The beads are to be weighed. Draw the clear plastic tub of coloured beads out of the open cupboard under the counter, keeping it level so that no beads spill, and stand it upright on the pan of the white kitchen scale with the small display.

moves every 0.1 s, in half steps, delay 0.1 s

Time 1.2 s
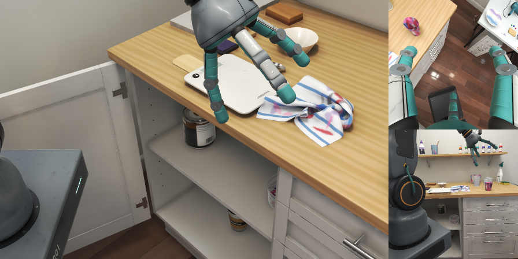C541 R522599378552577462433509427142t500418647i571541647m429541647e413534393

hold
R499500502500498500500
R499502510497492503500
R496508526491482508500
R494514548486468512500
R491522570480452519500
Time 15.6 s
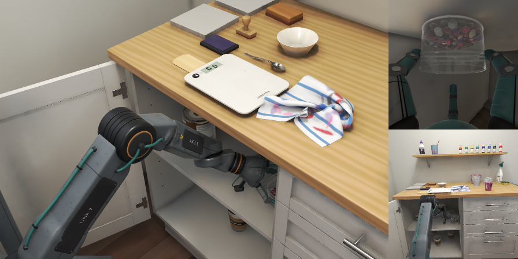C541 R556750474590543489531455584106t500432647i558534647m458524646e456671442

Rt500503500i498498500m503498500
Rt500507501i492492502m508496499
Rt500512501i483486502m514492497
Rt500515501i481487502m515492497
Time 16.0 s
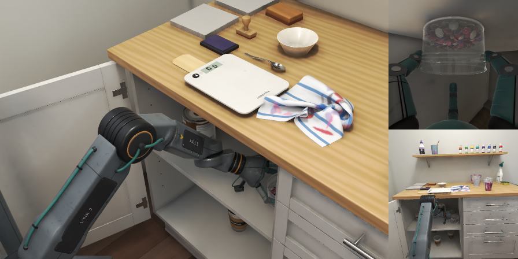C541 R556750474590543489531455584100t500434647i557534647m464521646e456671442

Rt500520499i478485499m514492496
Rt500521500i480483499
Ri482481499
Rt500518500i485478499m502499500
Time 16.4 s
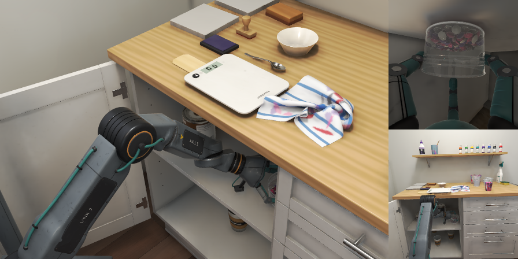C541 R556750474590543489531455584083t500437647i551537647m480512642e456671442

hold
Ri486477499
R490492497
R475484492
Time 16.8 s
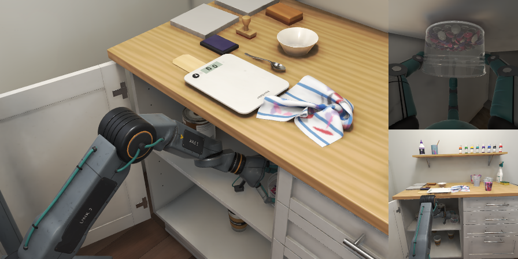C541 R556750474590543489531455584083t500438647i552536647m480512642e456671442

R455474489
R439466481500498500500
R421456472
R407450461500496500500
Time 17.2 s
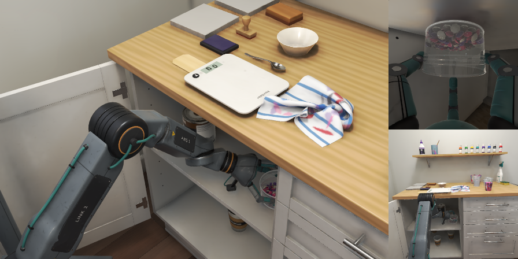C541 R547745472590542490530455584083t500438647i553536647m480512642e450663439

R394444455500494500500
R388440449500492500500
R383438445502492501500
R380436442502490501500i485478499
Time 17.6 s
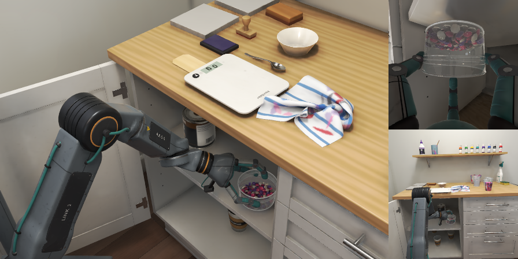C541 R532737465590542494527455585083t500438647i553535647m480512642e440654433

R380436442499490502500
R380434442499490502500
R383428445499490502500
R389420447500488500500
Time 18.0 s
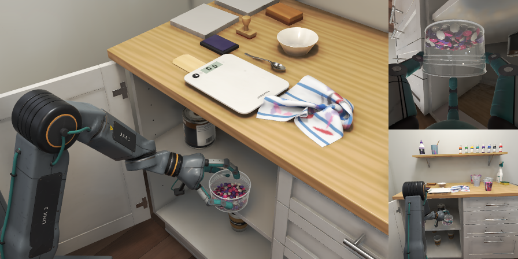C541 R510725455590543500521455587084t500438647i555535646m480512642e419639416

R399408453500488500500
R411394456500488500500
R426382463500488500500
R440370471499486502500
